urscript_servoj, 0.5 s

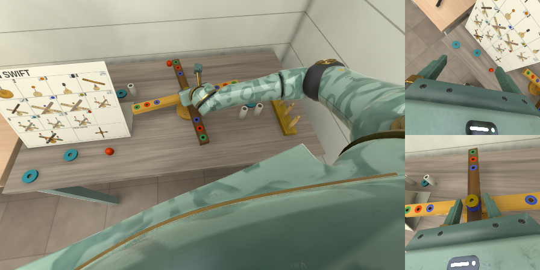R joints 59 38 -91 103 21 -75 -70, 548 -153 139, 81 3 -58, 3 -100 0, 48. L joints 68 81 -59 132 94 -104 -77, 419 383 333, 47 18 -86, 35 -94 -1, 110. Torso joints 420. Base. Camera 99 -25 638, 43 -18 -89, -39 -92 0
servoj([1.0248, 0.6547, -1.5815, 1.7924, 0.3744, -1.3069, -1.2162]) # right
rq_move(144) # right
servoj([1.1793, 1.4187, -1.0363, 2.3103, 1.6480, -1.8141, -1.3519]) # left
rq_move(0) # left
set_torso([0.420])
set_base([0.000, 0.000, 0.0000])

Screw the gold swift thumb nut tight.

servoj([1.1639, 0.5778, -1.5403, 1.6798, 0.9726, -1.4455, -1.3519]) # right
servoj([1.1799, 1.4188, -1.0360, 2.3103, 1.6489, -1.8144, -1.3521]) # left
